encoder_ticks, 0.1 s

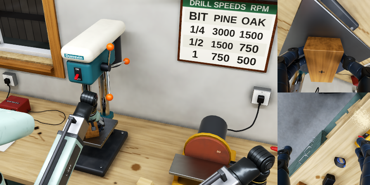R joints 0 114 272 0 -114 -90, 682 -170 262, 0 0 -100, 0 100 0, 126, tips 0 -75 146, 12 74 147, -12 74 147. L joints 44 118 59 -12 -100 -59, 371 552 220, 7 36 -93, -98 18 0, 59, tips 0 37 145, 12 -39 147, -12 -39 147. Torso joints 596. Camera 59 -656 1170, 36 77 -52, 90 -43 -1
2048,3344,272,2048,751,1024,126,0,-75,146,12,74,147,-12,74,147,2549,3388,59,1909,912,1382,59,0,37,145,12,-39,147,-12,-39,147,596

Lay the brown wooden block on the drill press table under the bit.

2048,3344,272,2048,751,1024,126,0,-75,146,12,74,147,-12,74,147,2549,3388,59,1908,912,1382,66,0,42,145,12,-43,147,-12,-43,147,596
